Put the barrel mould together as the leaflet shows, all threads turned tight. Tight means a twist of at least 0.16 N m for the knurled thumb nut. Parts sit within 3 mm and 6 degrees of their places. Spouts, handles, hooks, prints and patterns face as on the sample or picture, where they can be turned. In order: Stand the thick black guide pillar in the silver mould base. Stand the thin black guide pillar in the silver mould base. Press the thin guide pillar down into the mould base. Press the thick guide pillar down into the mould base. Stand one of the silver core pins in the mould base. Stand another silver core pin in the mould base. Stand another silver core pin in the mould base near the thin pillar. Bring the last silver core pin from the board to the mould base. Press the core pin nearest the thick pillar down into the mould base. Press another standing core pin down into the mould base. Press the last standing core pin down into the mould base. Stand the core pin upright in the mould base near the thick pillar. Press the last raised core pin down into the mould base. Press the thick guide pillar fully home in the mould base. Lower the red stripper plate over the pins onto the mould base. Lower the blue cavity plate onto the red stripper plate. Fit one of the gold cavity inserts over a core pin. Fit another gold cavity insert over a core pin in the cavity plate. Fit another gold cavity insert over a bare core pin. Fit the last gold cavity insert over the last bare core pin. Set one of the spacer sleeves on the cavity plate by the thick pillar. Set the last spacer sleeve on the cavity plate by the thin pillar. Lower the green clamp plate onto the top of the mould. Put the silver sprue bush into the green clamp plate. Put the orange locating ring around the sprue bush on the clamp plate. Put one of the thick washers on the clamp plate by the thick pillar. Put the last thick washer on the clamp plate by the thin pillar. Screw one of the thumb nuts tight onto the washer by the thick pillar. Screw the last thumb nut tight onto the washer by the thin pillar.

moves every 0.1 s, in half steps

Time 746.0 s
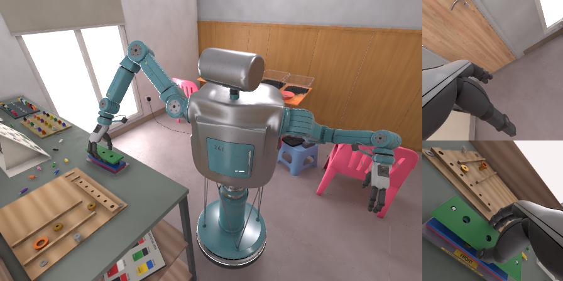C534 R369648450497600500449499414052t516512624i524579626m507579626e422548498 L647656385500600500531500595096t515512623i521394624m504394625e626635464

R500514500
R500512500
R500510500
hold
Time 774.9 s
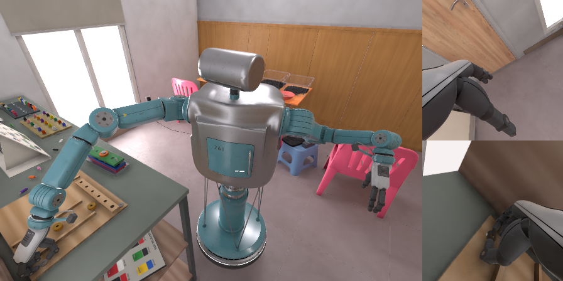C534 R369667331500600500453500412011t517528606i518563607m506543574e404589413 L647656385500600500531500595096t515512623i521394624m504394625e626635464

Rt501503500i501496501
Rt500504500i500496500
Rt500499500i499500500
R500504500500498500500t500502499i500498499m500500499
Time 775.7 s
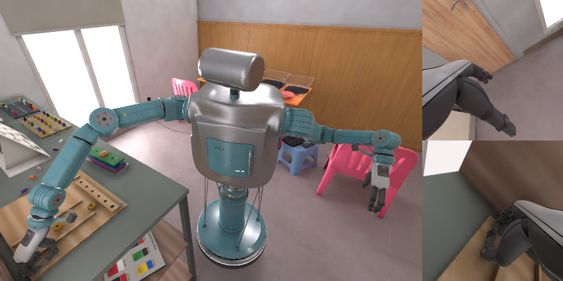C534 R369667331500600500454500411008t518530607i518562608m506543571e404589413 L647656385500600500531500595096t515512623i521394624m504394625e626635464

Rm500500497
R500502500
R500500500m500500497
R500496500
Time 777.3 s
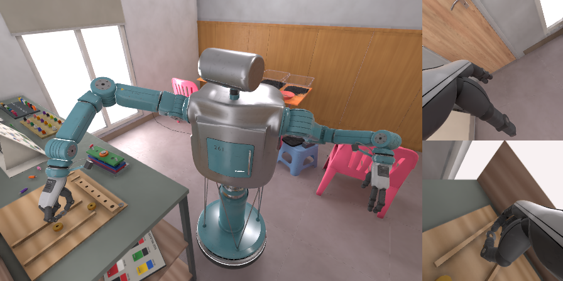C534 R374647362499600499476499403008t518530606i518562609m506544565e393574452 L647656385500600500531500595096t515512623i521394624m504394625e626636464

R516498591502480499500
R515500574502484499500
R514500561502486499500
R517498564502484499500e519672560
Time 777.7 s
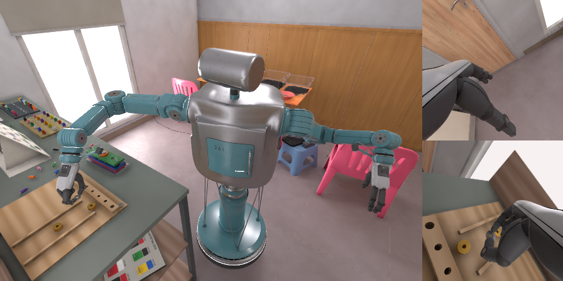C534 R378647379500600499490499401008t518530606i518562609m506544565e391595473 L647656385500600500531500595096t515512623i521394624m504394625e626636464

R517498582502480499500e538664552
R513500603503480500500
R514498611503478500500
R515498612503478500500
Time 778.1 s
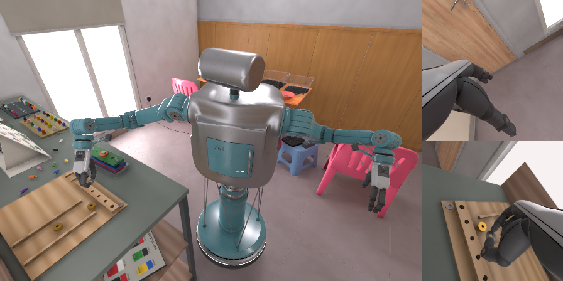C534 R382646400500600498505498400008t518530606i518562609m506544565e401624484 L647656385500600500531500595096t515512623i521394624m504394625e626635464

R517498611503478500500
R517496611503478500500e546528553
R518496610504480499500t499502499i500495497e546518555
R516498607504482499500
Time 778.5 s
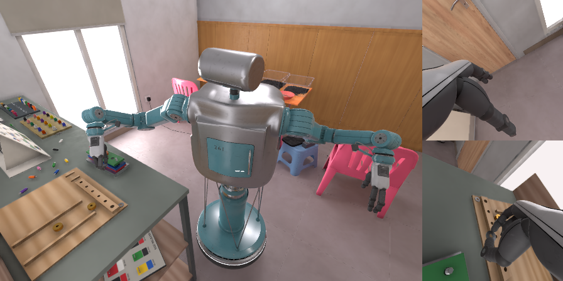C534 R385645423499600499520499402008t518530607i518562609m506544565e412632495 L647656385500600500531500595096t515512623i521394624m504394625e626635464

R515502599502482499500
R514506582502486499500e539502543
R510512559502490499500e529488541
R504514536
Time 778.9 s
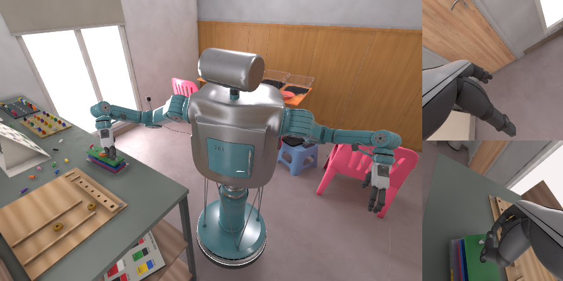C534 R388647438500600499529499404008t517530607i518562608m506544565e420634504 L647656385500600500531500595096t515512623i521394624m504394625e626636464

R500510516502498499500
hold
hold
hold
R501504502503500500500
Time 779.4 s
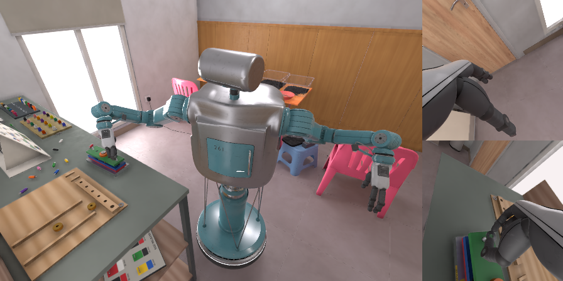C534 R388648439500600499529499404008t517530607i518562608m506544565e421634505 L647656385500600500531500595096t515512623i521394624m504394625e626636464

R503508500
R502512499
R500512500
R498514501
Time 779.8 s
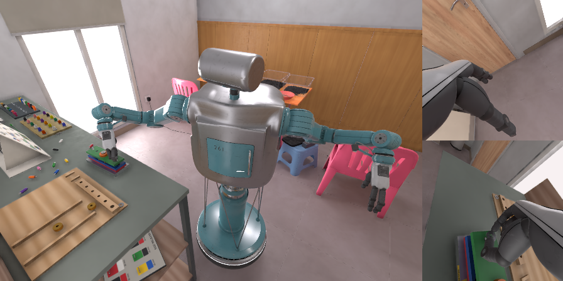C534 R388650439500600501529500404008t517530607i518562608m506544565e422634505 L647656385500600500531500595096t515512623i521394624m504394625e626636464

R500516500
R500516500
R500514500
R500510500
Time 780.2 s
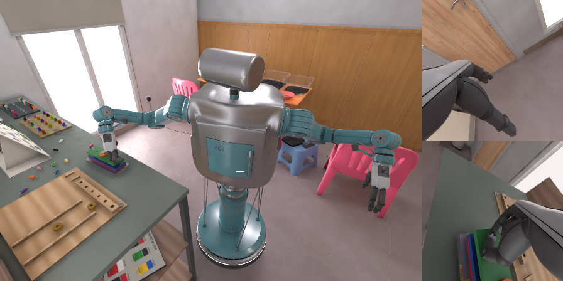C534 R388653439500600500529500404008t517530607i518562608m506544565e423635505 L647656385500600500531500595096t515512623i521394624m504394625e626636464

R500504500
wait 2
R500500500t500501500i501497499
Rt500500501i500499500
R500498500t500499500i500501500
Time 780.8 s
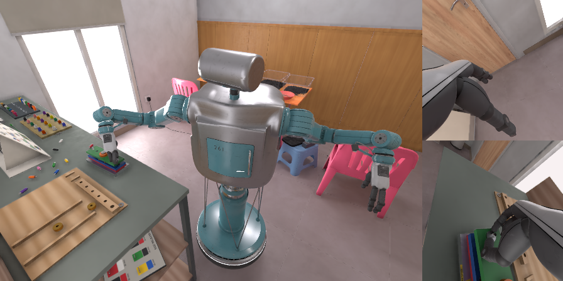C534 R388653439500600500529500404008t517530608i518562608m506544565e423636505 L647656385500600500531500595096t515512623i521394624m504394625e626636464

R500494500t500498500i500502500
R500480497500498500500t500497499i500503500
R504464489500494500500t500494500i499507500m500499504
R513456463500490500500t500496500m500500506
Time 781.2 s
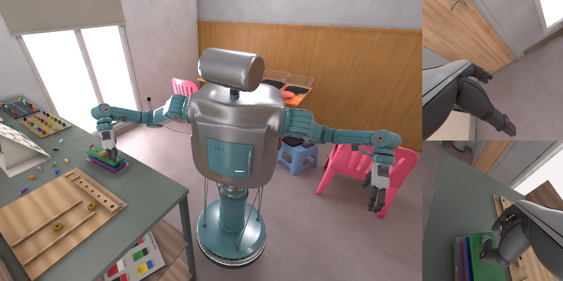C534 R389648437500600500532500405015t517526607i517567608m506544567e421634504 L647656385500600500531500595096t515512623i521394624m504394625e626636464

R524460438500488500500t500497500m500499507
R532474419500486500500m500500506
R535486408500484500500t500500499
R539496403500482500500
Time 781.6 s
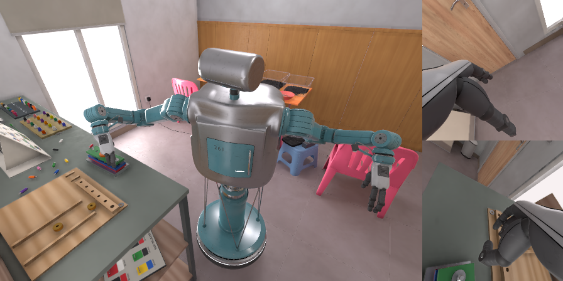C534 R396643420499600501542501409017t517524607i517569608m506544574e411628497 L647656385500600500531500595096t515512623i521394624m504394625e626636464

R539500403499482498500
R539500403499482498500
R537502401497482500500e445426447
R537516404497482500500
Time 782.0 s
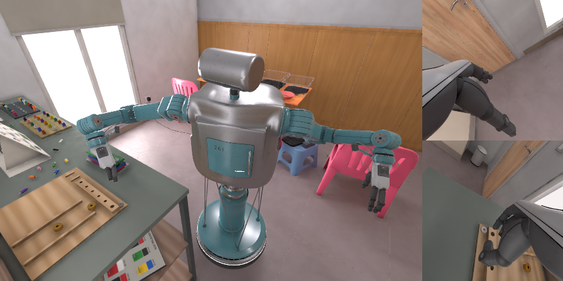C534 R404644399500600501554501416017t517524606i517569608m506544574e399616486 L647656385500600500531500595096t515512623i521394624m504394625e626636464

R535532411499482498500
R526550431497484500500
R516562453497488500500
R508560478497492500500
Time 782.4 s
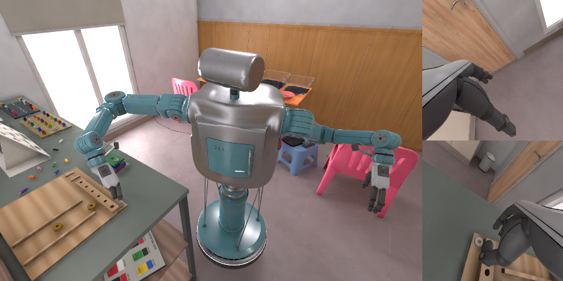C534 R409653387500600502562501422017t517524606i517569608m506544574e392596474 L647656385500600500531500595096t515512623i521394624m504394625e626636464

R501548492
R499528498
hold
hold
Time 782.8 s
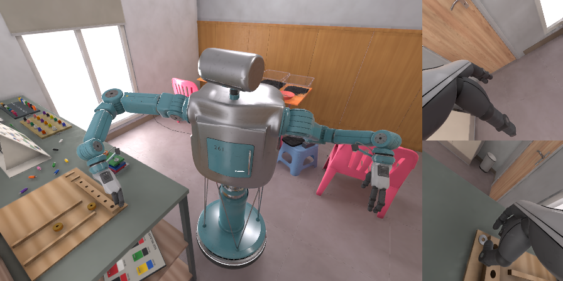C534 R409659386500600501564501423017t517524606i517569608m506544574e391593471 L647656385500600500531500595096t515512623i521394624m504394625e626636464

R500500500500498500500
hold
R500500500500500500500
hold
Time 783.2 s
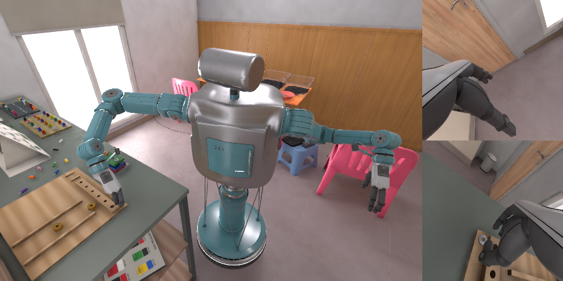C534 R409659386500600501564501423017t517524606i517569608m506544574e391593471 L647656385500600500531500595096t515512623i521394624m504394625e626636464

hold
R502512499
R502524499
R499532498
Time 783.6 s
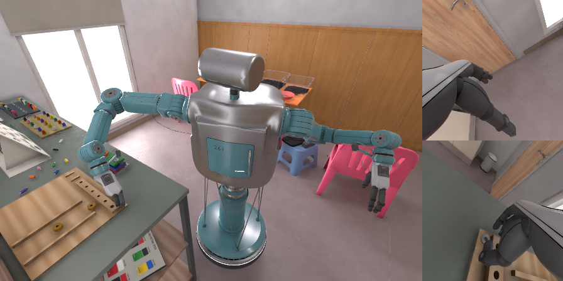C534 R409662386500600501564501423017t517524606i517569608m506544574e391592470 L647656385500600500531500595096t515512623i521394624m504394625e626636464

R499530498
R500526500
R500518500
R500510500
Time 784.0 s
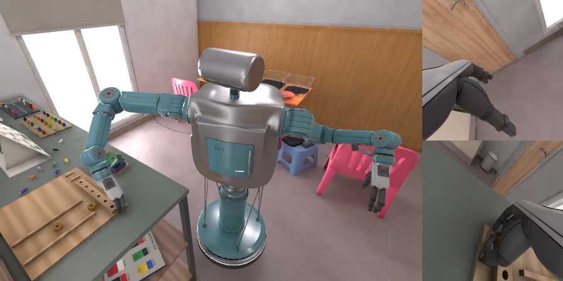C534 R409667386500600501564501423017t517524606i517569608m506544574e390590467 L647656385500600500531500595096t515512623i521394624m504394625e626636464

hold
hold
Rt500505500i500495500
hold
hold
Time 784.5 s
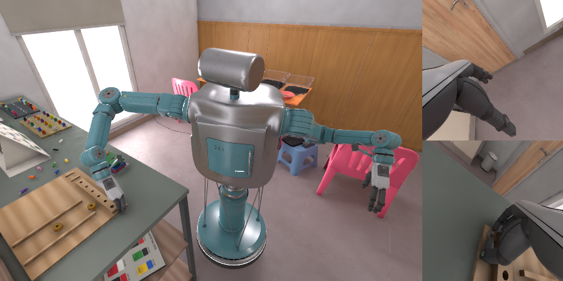C534 R409667385500600500564500423011t517528606i517565607m507544574e390590467 L647656385500600500531500595096t515512623i521394624m504394625e626636464

Ri500495500
Rt500502500i500495500
hold
Rt500501500i500500501
Rt500500499i500498499
Rt500502498i500497498m500500497
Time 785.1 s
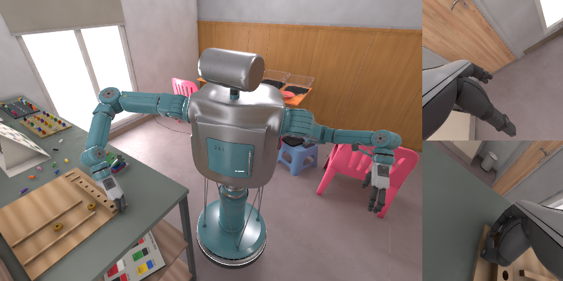C534 R409667385500600500564501423008t517530607i518562608m507544574e390590467 L647656385500600500531500595096t515512623i521394624m504394625e626636464

Rt500502499
Rt501503499i501496499m500500497
Rt500503499m500500497
R500502500m500500497
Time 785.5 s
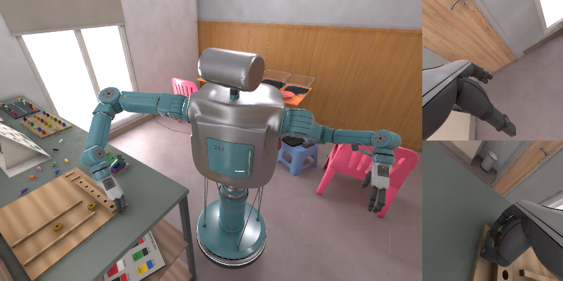C534 R409667385500600500564501423008t518530606i518562608m507544570e390590467 L647656385500600500531500595096t515512623i521394624m504394625e626636464

Rm500500497
hold
R500500500m500500497
R500496500
R500492500
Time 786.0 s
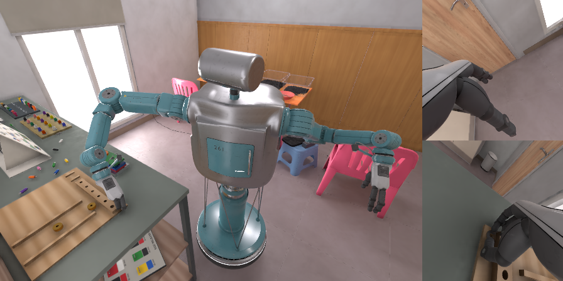C534 R409667385500600501564501423008t518530607i518562608m507544566e390590467 L647656385500600500531500595096t515512623i521394624m504394625e626636464

R500486500
R500474500
R500460500499502498500
R492446509499504498500
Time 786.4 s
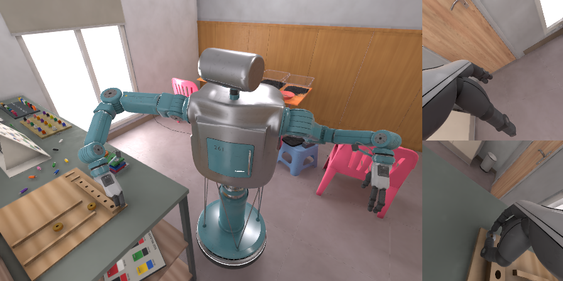C534 R409661385500600500564500423008t518530607i518562608m507544565e391592470 L647656385500600500531500595096t515512623i521394624m504394625e626636464

R482436525500506500500e512572552
R466440544500508500500e523596559
R450456565500510500500e532594557
R437474578501510502500e537584550
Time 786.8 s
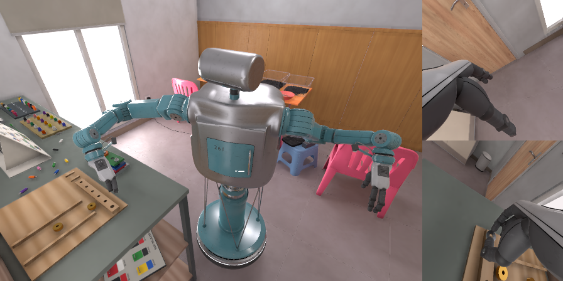C534 R403649394500600499559499419008t518530607i518562608m507544565e395610482 L647656385500600500531500595096t515512623i521394624m504394625e626635464

R433488585501512502500e538566546
R434494586503512500500
R435496585503512500500
R434496583501512502500
